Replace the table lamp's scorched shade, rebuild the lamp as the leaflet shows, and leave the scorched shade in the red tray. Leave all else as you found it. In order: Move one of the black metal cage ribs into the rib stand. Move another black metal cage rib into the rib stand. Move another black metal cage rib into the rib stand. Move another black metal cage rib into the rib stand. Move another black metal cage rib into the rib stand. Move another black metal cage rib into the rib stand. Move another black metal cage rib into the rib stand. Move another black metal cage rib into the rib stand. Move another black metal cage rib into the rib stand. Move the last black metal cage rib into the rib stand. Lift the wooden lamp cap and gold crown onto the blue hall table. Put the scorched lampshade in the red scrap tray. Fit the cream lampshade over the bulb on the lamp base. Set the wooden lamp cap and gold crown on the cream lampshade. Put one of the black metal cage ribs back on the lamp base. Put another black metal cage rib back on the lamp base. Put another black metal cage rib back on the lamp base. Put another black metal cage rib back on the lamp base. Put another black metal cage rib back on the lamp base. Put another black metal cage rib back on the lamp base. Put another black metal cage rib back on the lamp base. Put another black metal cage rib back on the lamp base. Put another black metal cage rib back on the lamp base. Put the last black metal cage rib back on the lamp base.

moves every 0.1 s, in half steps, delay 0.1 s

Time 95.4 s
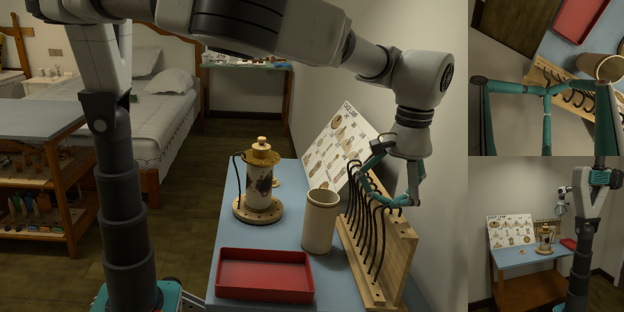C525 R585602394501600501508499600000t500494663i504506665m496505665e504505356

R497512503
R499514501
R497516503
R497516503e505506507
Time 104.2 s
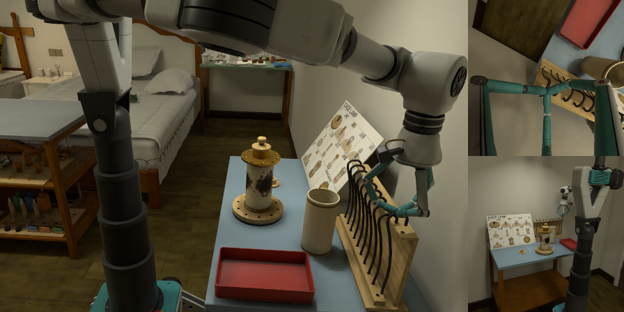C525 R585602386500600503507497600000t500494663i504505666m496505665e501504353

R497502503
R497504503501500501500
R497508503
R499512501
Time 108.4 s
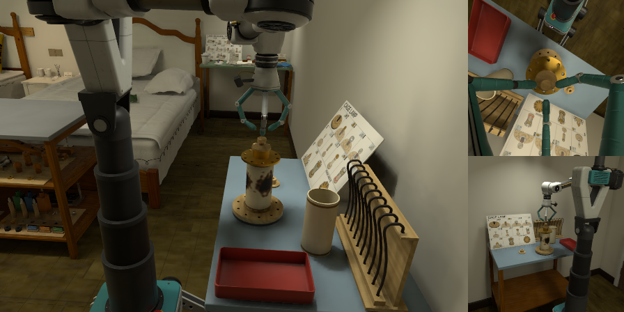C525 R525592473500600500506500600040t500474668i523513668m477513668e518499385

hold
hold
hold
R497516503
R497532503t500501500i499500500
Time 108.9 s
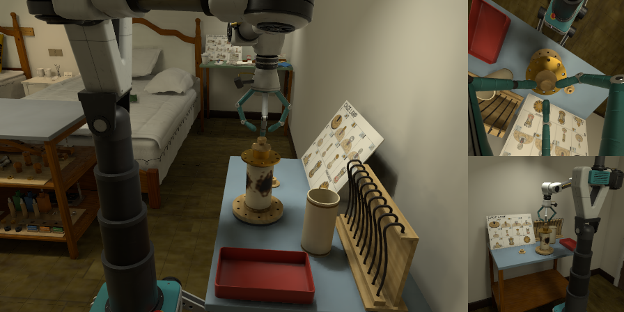C525 R525592473500600500506500600040t500474668i523513668m477513668e518500385

R497540503i499499500m501499500
R499534501t500502500i497499500m502498500e500516503
R497524503t500503498i497498498m503498498
Rt500503500i498499500m502499500
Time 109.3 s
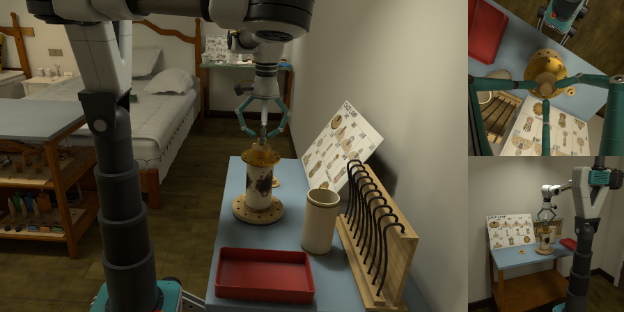C525 R525598473500600500506500600036t500476668i521512668m479512668e519503386

R497504503t500507500i495497500m506497500
R499500501t500510501i491495501m509495501
Rt500503498i496498498m504498498
Rt500505496i493496496m506496496
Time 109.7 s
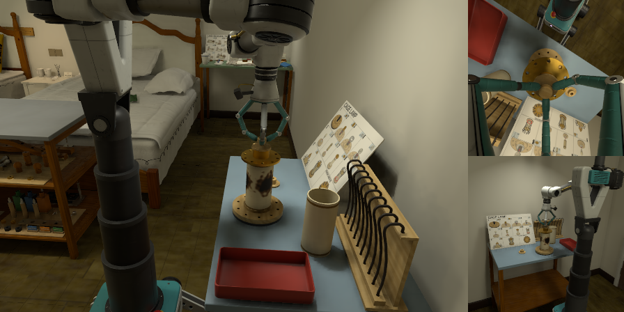C525 R525600473500600500506500600021t500484668i515509668m485509668e519503386

Rt500508493i490494493m510494493
R497496503t500508496
R497480503i491495495
R496462510
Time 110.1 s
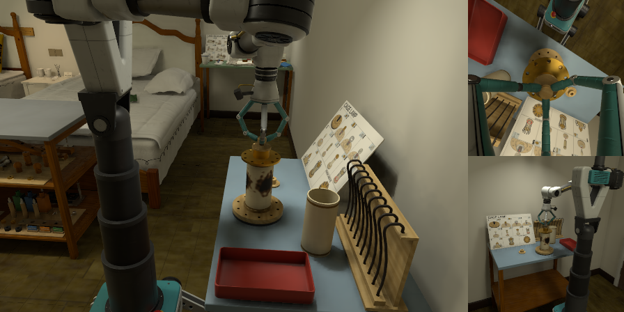C525 R525600473500600500506500600020t500484665i514508666m485508666e519503386

R494448543t500506497
R488446586
R481466628
R479494653e522506643
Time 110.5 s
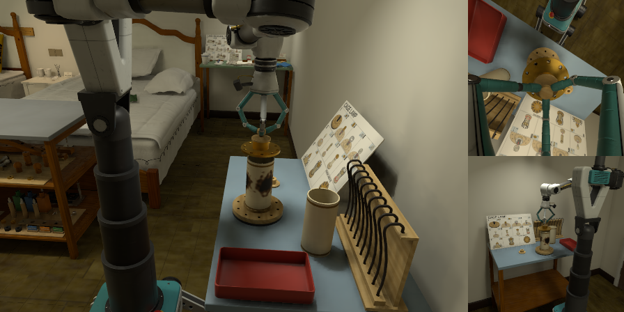C525 R524593481500600500506500600020t500485665i514508666m485508666e521500395

R476538656e514532647
R477576646e502552644
R479610629
R482628613
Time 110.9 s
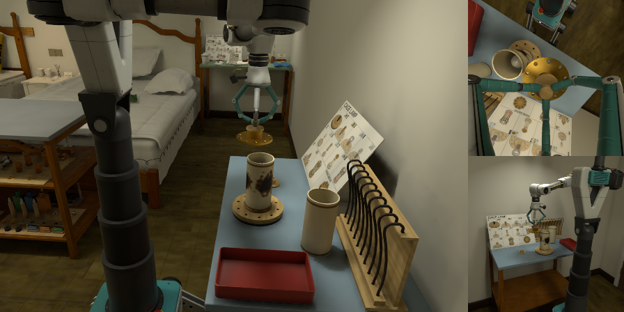C525 R521599505499600499506501600020t500485665i514508666m485508666e522507420

R484640601
R487644596
R489642593e452594605
R490634585e446584599
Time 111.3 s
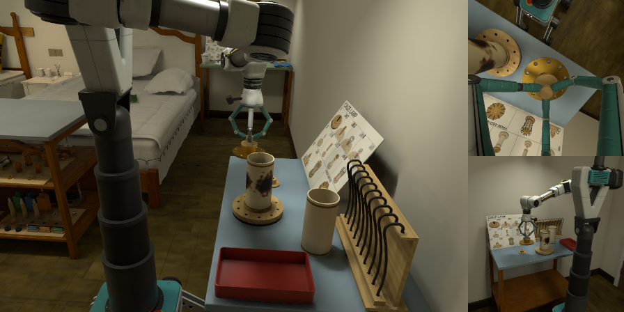C525 R519619520499600499506501600020t500485665i514508666m485508666e518519434

R492614566e449572578
R495590541e456570549
R498562520e467560522
R499540507t500505498e476550506
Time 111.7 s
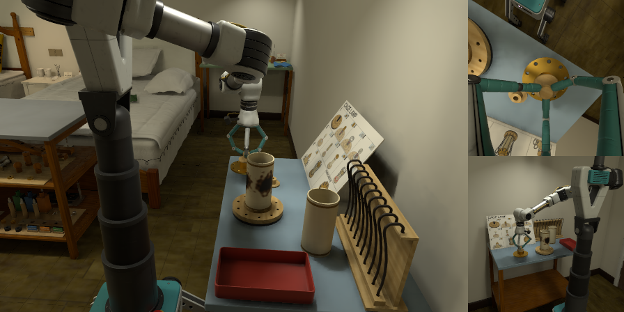C525 R517641533499600499506501600020t500485665i514508666m485508666e508534449

R499520501
hold
hold
hold
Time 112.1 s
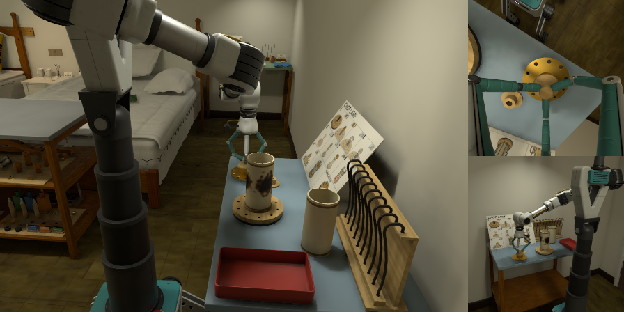C525 R517645533500600500506500600020t500484666i514508666m485508666e506538449

hold
hold
R499496499
R500496497
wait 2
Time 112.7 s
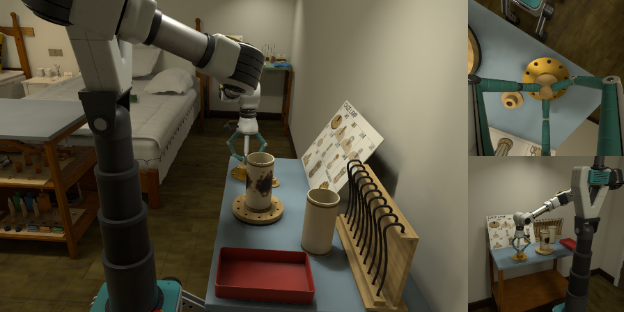C525 R518645533500600500506500600020t500484666i514508666m485508666e507538449

hold
R499498499t500504499i493496496m507496496
Rt500501500i497499499m503498499
Rt500499500i501500500m499500500
Ri501501500m499501500
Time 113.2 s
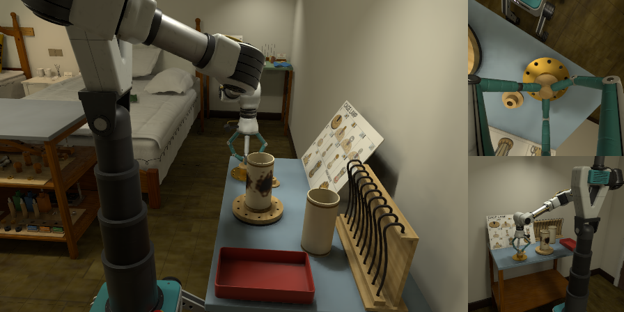C525 R518645533500600500506500600021t500484666i514508667m485508667e507538449

R497498500t500498500i502501500m498501500
Rt500498500i502501500m498501500
Rt500494500i505503500m495503500
Rt500493500i506503500m495503500
Rt500494501i505503501
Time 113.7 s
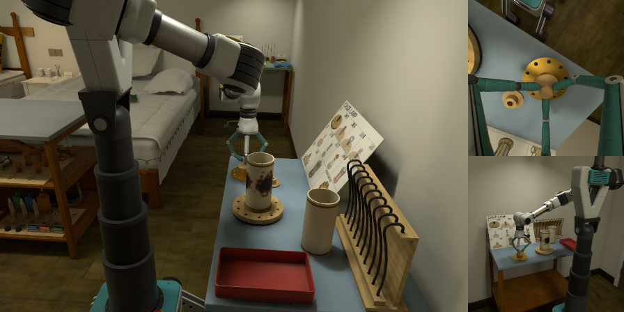C525 R518645533500600500506500600029t500480666i518510667m482510667e507538449

Rm498502501
R497494500
R497472500
R498444496t500497500i503501500m497501500
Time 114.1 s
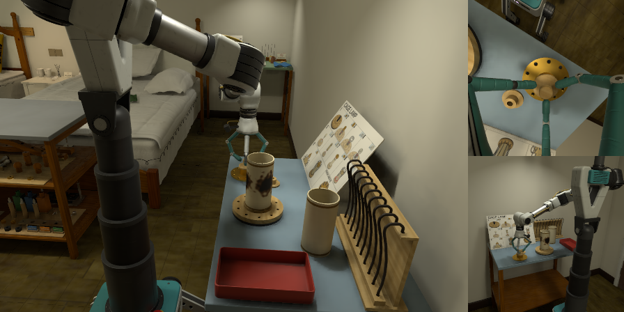C525 R518645533500600500506500600040t500474667i523513668m478513668e507538448

R501408474t500496500i503502500m497502500
R506384449t500498500m498501500e550434432
R507372426t500494511i505503511m495503511e555426409
R508374416t500498504i502501504m497501504e550422402
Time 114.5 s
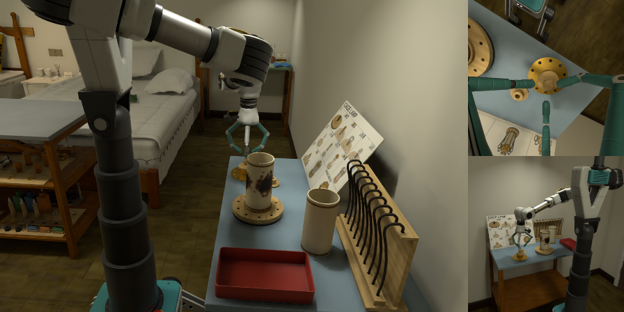C525 R518630529501600500506500600047t500470668i526515668m475515668e514528439

R508384413t500493516i506503516m494503516
R510392415t500496510i502501507m498501507
R508400416t500493520i506504520m494504520
R510406415t500498506i502501507m498501507
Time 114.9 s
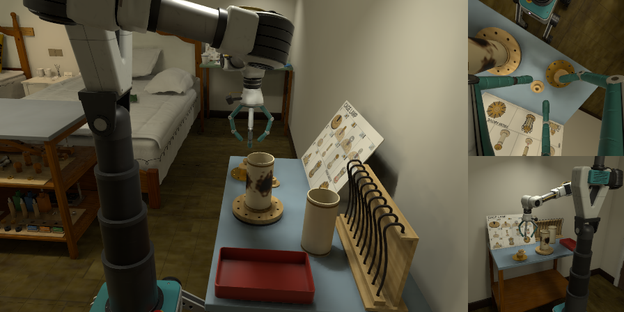C525 R520611514501600501506499600061t500462686i532518684m468518684e520517423

R508414410t500495510i505503512m495503512
R510418405t500498506i502501506m498501506
R513428393t500493506i506504506m494504506e500448392
R515440382t500499502i500500502m500500502e492450383
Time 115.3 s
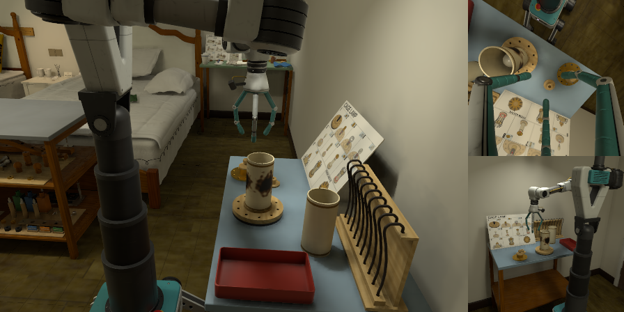C525 R522597499501600501506499600075t500457699i538522699m462522699e522509406

R514470370t500495500i504502500m496502500
R513498372t500491500i508504500m492504500
R507526402t500485500i513507500m487507500
R504538442i510506500m490506500
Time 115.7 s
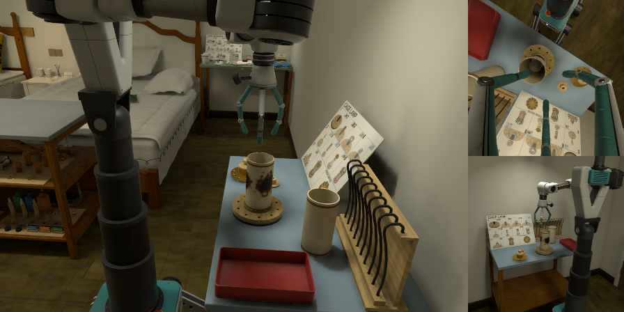C525 R525593478501600501506499600092t500447700i545526700m455526700e519506386

R500538476
R498530496
hold
hold
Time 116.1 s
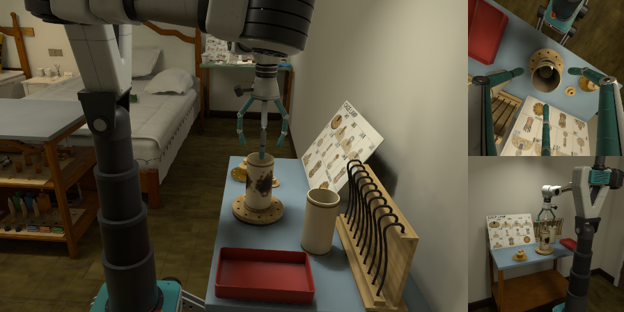C525 R525599473500600500506500600109t500439700i553530699m447530700e518509384

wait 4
R497500503
hold
hold
R499518504t500502500i496498500m503498500
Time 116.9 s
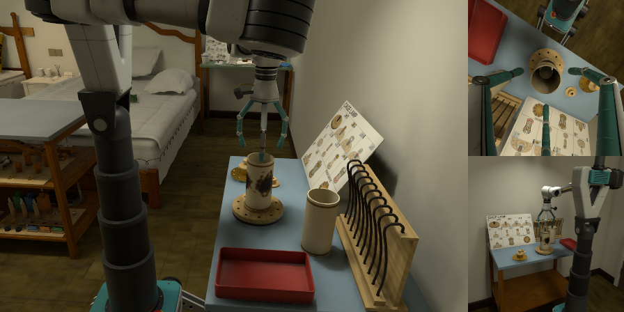C525 R525599473500600500506500600109t500439700i553530699m447530700e518509384

R499540504t500507500i490495500m509495500
R497562503t500504500i496498500m504498500
R497570503t500504500i496497500m505497500
R496564502t500511499i488492499m513493499
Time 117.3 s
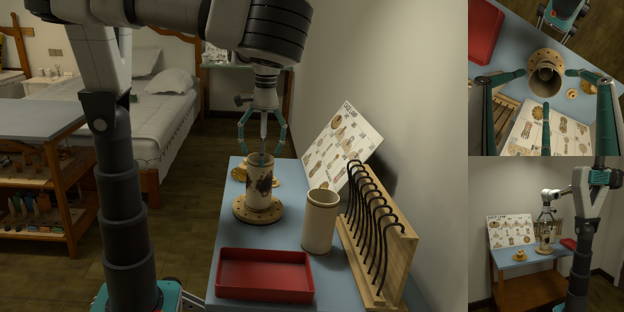C525 R525608473500600500506500600096t500444700i546527699m453527700e517514385

R497550503t500504500i496498500m504498500
R497530503t500506500i495498500m505497500
R499514501t500505500i495497490m504497494
Rt500511489i496497496m504497497
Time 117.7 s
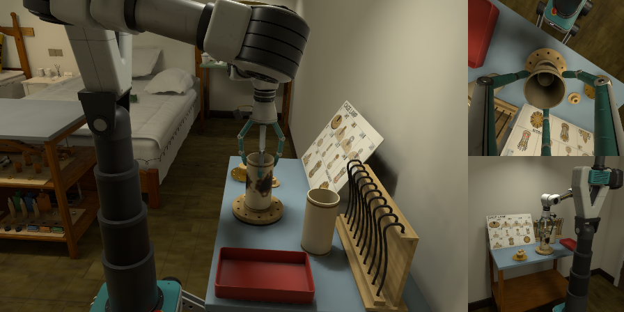C525 R525615473500600500506500600077t500453700i537522697m462522698e517518386

Rt500502500i497498501m504498500
Rt500508502i487492503m514492501
Rt500513503i477486497m525484496
Rt500520498i473486494m528484494
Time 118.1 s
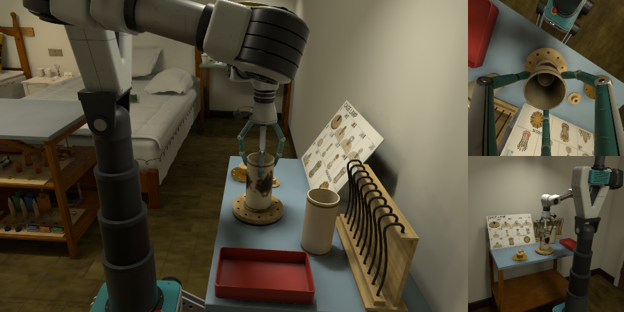C525 R525615473500600500506500600074t500455699i536520698m463521698e517518386

R499498501t500520497
R499482501i474488494e503482497
R499458501i474487494
R497418503
R497382500
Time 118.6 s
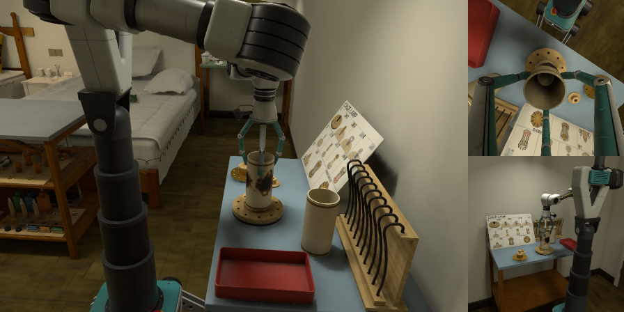C525 R525611473500600500506500600073t500455699i536520698m463522698e517514385

R495356488
R495350466
R494382420e470424414
R496428373
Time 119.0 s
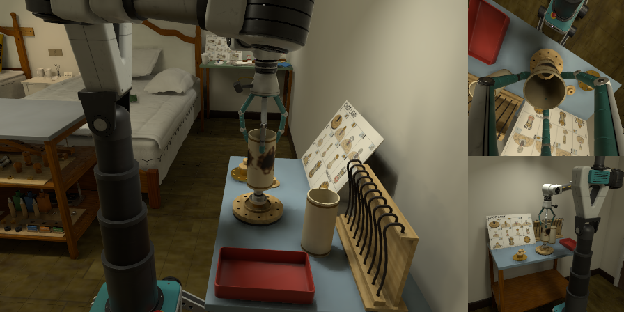C525 R525589470501600500506500600073t500456699i536520698m463522698e516502378

R495474337i473488494
R495506326
R495526323
R494540328e384516366
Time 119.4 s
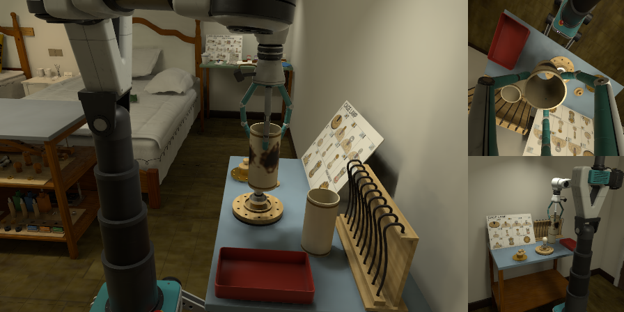C525 R525584445500600501506499600073t500456699i535521698m463522698e502500353

R494550330e379516380
R494560336e377518395
R495568347e380520409
R494574363
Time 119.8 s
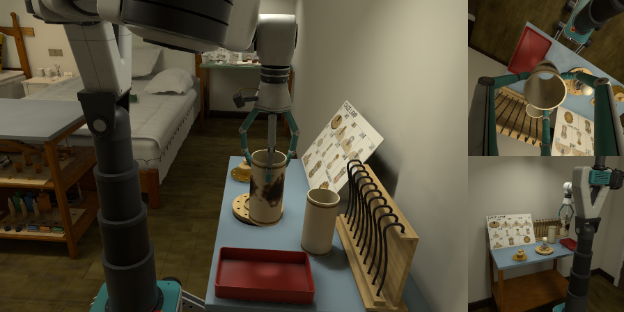C525 R524593416500600501506499600073t500456699i535521698m463522698e482503334

R495574404
R494564446
R498544482
hold
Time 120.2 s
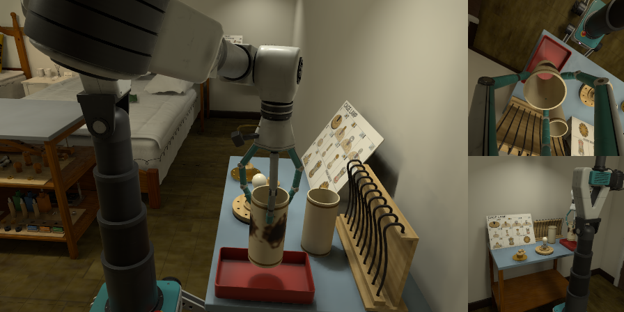C525 R524605401500600501506499600073t500456699i535521698m463522698e474507329

hold
hold
hold
R497520503
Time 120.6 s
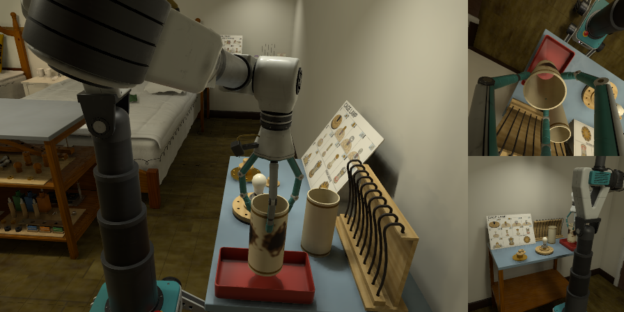C525 R524607400500600500506500600073t500456699i535521698m463522698e474507329

R497540503
R497558503
R499558504499500499500
R499546504
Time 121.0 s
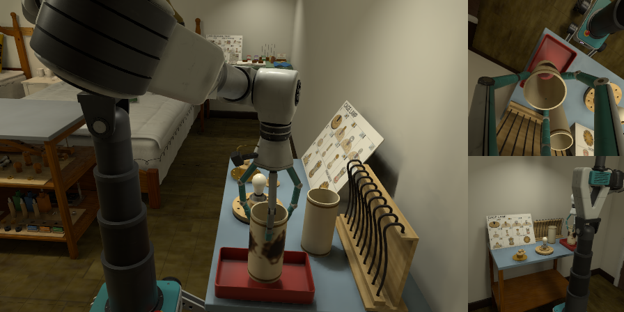C525 R524615400500600500506500600073t500456699i535521698m463522698e475511330

R499532504499500499500
hold
R497506503
hold
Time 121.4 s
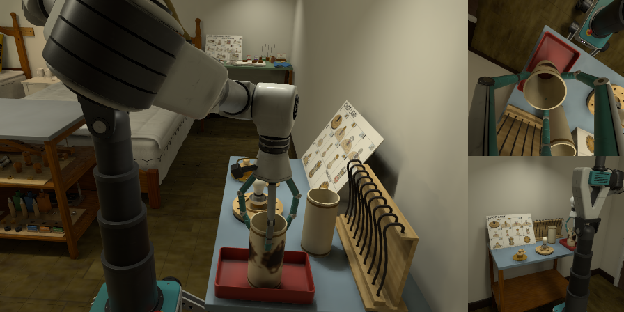C525 R524619401500600499506501600073t500456699i535521698m463522698e476513331

Ri473489494
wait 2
Rt500509499i487494498m514492498
Rt500499500i500499500m501500500
Rt500499501i501500502m500500501
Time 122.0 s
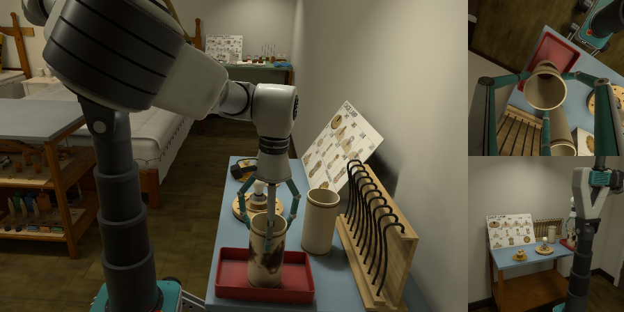C525 R524619401500600499506501600076t500455699i536522698m461522699e476513331

Rt500498501i501500502m499501501
Rt500498500i501501501
Rt500498500i502501500m498501500
Rt500493500i507504500m494503500
Rt500493500i509504500m493504500
hold
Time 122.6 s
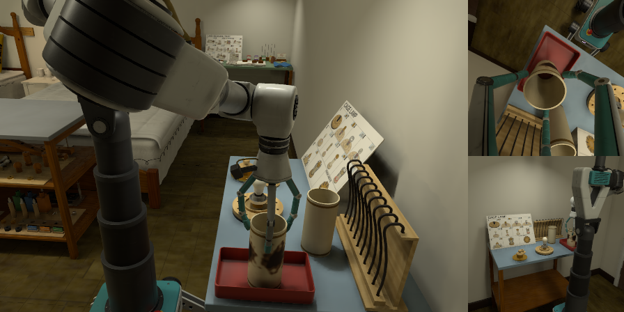C525 R524619401500600499506501600091t500447700i543526700m455526700e476513331

Rt500499500
R497486503
R499462501
R511432512500498500500t500499500i501501500
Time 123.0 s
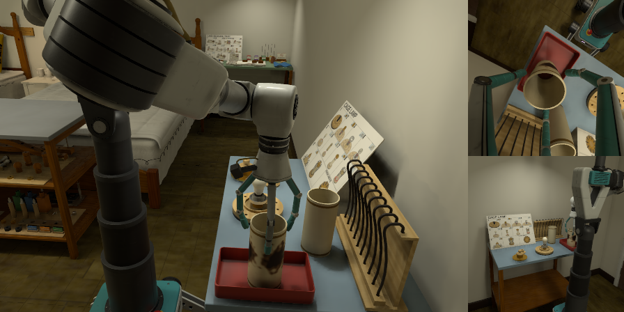C525 R524618401500600499506501600095t500446700i546527699m453527700e476512331

R533410529500494500500e523460510
R565408556500488500500t500497500i503502500m497502500
R599422581499480501500
R622440601499474501500t500496500i504502500m496503500
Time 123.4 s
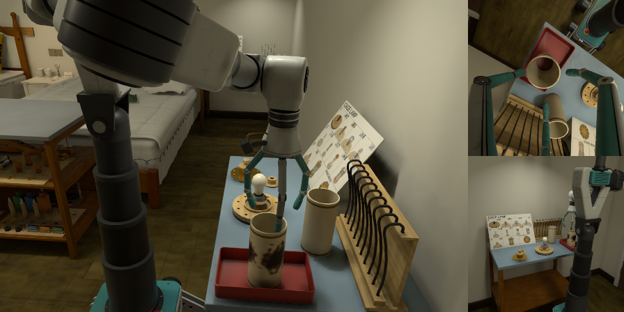C525 R533604408500600500500500600101t500443700i549528699m451528700e483506335

R632454610500470500500t500497500
R631470609500472500500t500496500i503502500m497502500e608486610
R622488601501476499500
R598510580501482499500i502501500
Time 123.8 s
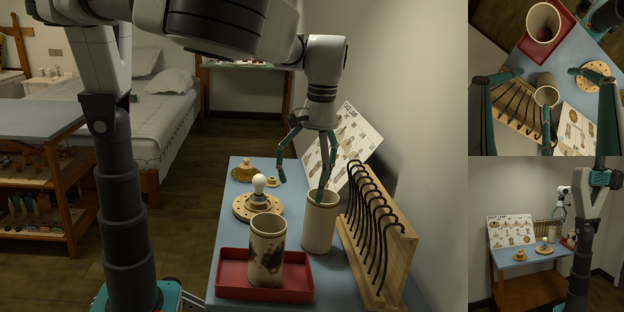C525 R554599425499600500484500599109t500439700i552530699m448531700e502504354

R561528552
R528536525
R506532508
R500522503
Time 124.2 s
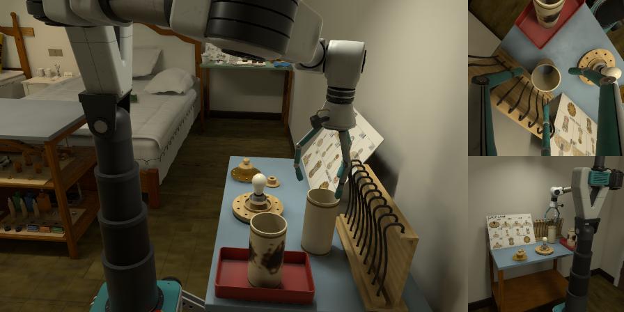C525 R562604431499600500480500598110t500438700i553531699m447531700e508507362

hold
hold
hold
hold
R496518502t500503500i496498500m503498500
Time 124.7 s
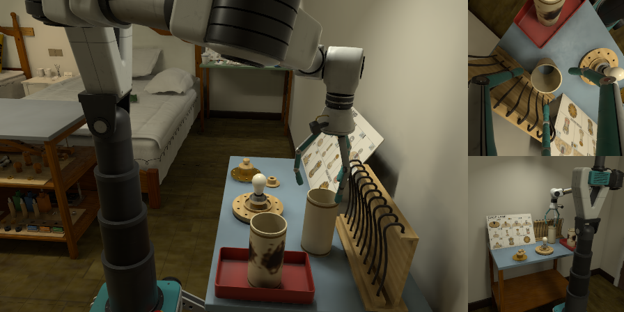C525 R562605431500600500480500598110t500438700i553531699m447531700e508508362

R494538500t500508500i490494500m509494500
R493560502t500504500i496498500m503498500
R496570502t500505500i495497500m505497500e504536514
R496564502t500512499i487492499m513492499e502530510
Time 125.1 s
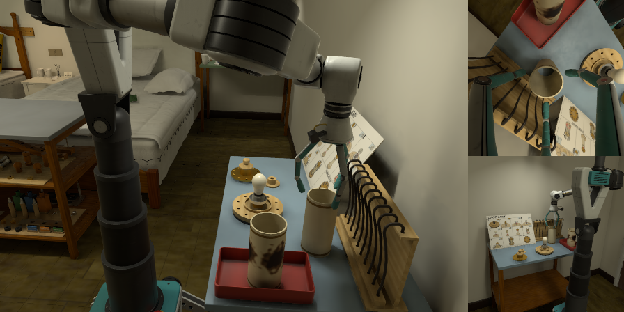C525 R562614431500600500480500598096t500445700i546527700m453527700e508512363

R499550501t500505500i496498500m504497500
R497530503t500506500i496497500m505497500
Rt500502500i496498500m502499500
Rt500510499i485491498m513493498
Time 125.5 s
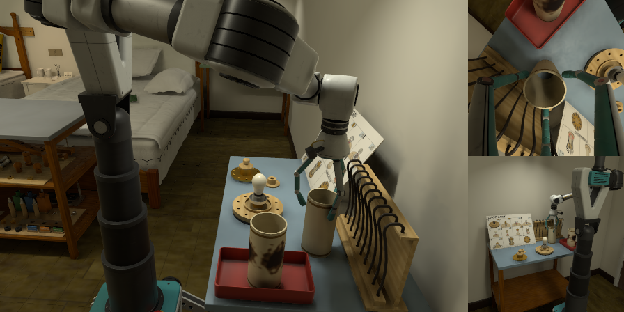C525 R562621431500600500480500598078t500454699i538522699m461522699e508515364

Rt500517497i477487495m521488496
Rt500521496i473485493m526485494
R497494503t500520497i474485494
R495476506
R488454513499502499500i475483493
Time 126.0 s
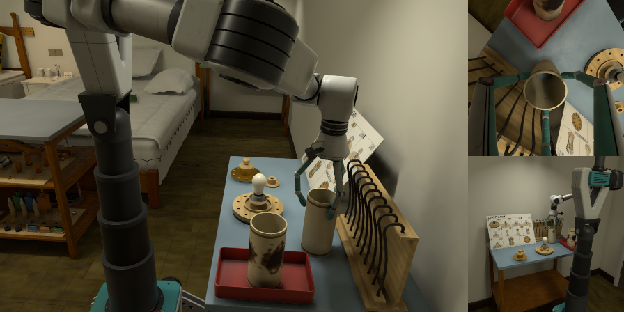C525 R562620431500600500480500598073t500456699i536522699m463521699e508515364

R469422534499506499500
R449400557500510500500
R431382577499514501500e509448505
R423374589499518501500e514442515
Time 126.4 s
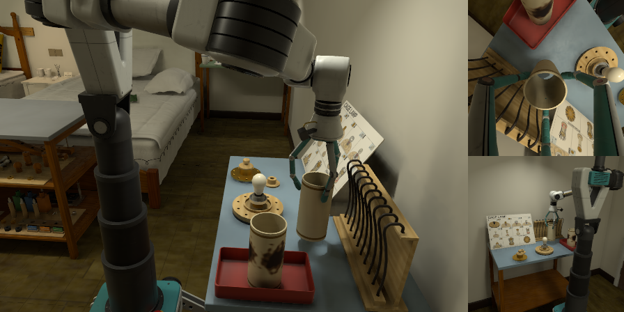C525 R555606439501600500485500599073t500456699i536522699m463521699e509509364

R415374598499520501500e520440529
R411376603499522501500e523438537
R405386606500522503500
R402398609501522501500
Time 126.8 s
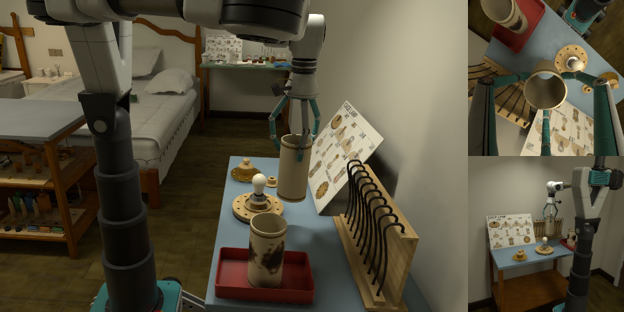C525 R543588453501600500495500600073t500456699i536522699m463521699e511502368

R404432610501518501500
R411470603499514501500
R435508576
R461528546
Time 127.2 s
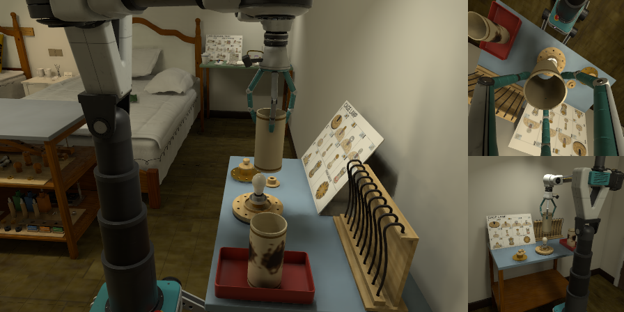C525 R527578471500600499506501600073t500456699i536522699m463521699e517496382

R483526519
Ri475482493
hold
hold
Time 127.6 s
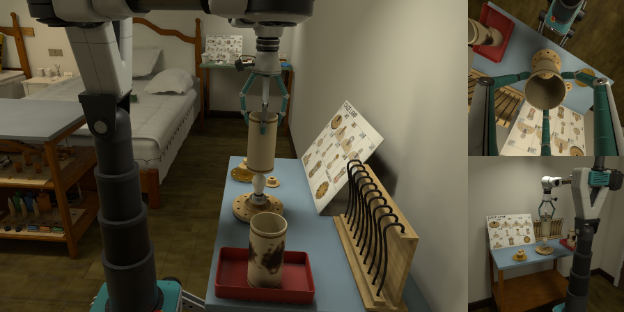C525 R525582473500600499506501600073t500456699i536521699m463521699e518498384

hold
R499522504
R499548507501500501500
R505582510499500504500e503544511
R512602511498500509500e506554527
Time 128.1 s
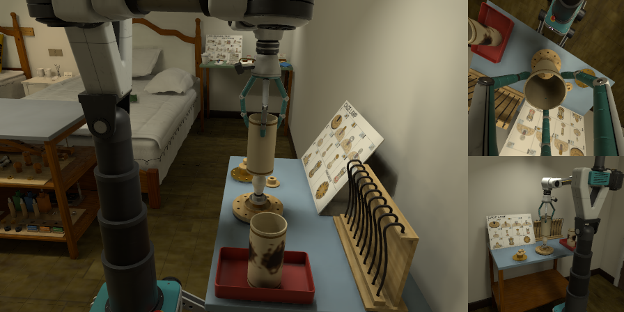C525 R525585474500600500506500600073t500456699i536521699m463521699e518500384

R515612511495500512500
R513610509494500513500
R507588507495500509500
R503562505
